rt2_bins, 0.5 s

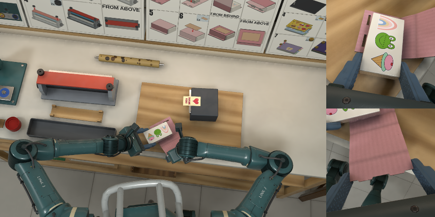R 366 -96 95, 14 7 -99, 50 -87 1, 96. L 440 31 32, 35 -64 -68, -88 -48 1, 58. Base. Camera 46 -39 1496, 34 1 -94, 4 -100 0

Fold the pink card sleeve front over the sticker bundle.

0 147 138 146 129 128 128 46 128 128 128 128 128 128 140 128 128 128
